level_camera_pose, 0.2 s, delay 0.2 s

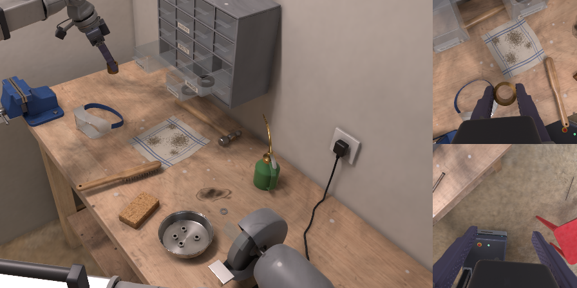R 8 700 234, 0 100 0, -11 0 -99, 80. L -275 685 1146, 33 93 13, 36 0 -93, 31. Camera 995, 3 65 76, 100 -5 0
R502675309500600500489500401080 L431671537533593513536500407031

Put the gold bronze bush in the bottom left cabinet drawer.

L444671558531593517549500413000
